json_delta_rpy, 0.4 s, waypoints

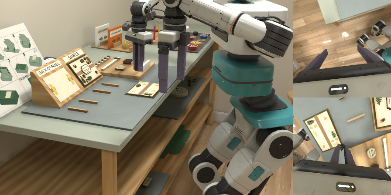R 427 -226 79, 0 -1 -100, 54 -84 1, 18. L 400 345 206, 0 1 -100, -57 -82 0, 126. Base. Camera 671 1548 626, -15 -92 -36, -99 15 2

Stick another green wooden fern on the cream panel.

{"right": {"position": {"x": -42.5, "y": 114.2, "z": -9.1}, "rotation": {"roll": 0.5, "pitch": -0.1, "yaw": 26.0}, "grip": 0.09}, "left": {"position": {"x": -0.1, "y": 0.0, "z": 0.5}, "rotation": {"roll": -0.1, "pitch": -0.1, "yaw": 0.0}}}
